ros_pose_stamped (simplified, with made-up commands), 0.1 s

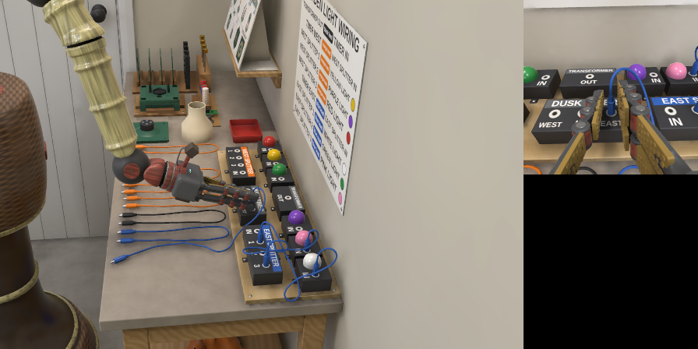R 634 -419 80, 92 -19 -34, -20 -98 2, 19. Base. Camera 234 -1509 831, 32 80 -51, 94 -34 5
pose: {position: {x: 0.6343, y: -0.4186, z: 0.0799}, orientation: {x: 0.815, y: -0.074, z: 0.570, w: 0.066}}
gripper: {position: 0.0188}
base: {forward: 0.0000, left: 0.0000, turn_left: 0.000}

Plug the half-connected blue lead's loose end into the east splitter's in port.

pose: {position: {x: 0.6327, y: -0.4184, z: 0.0806}, orientation: {x: 0.815, y: -0.074, z: 0.570, w: 0.066}}
gripper: {position: 0.0260}
base: {forward: 0.0002, left: 0.0001, turn_left: 0.000}
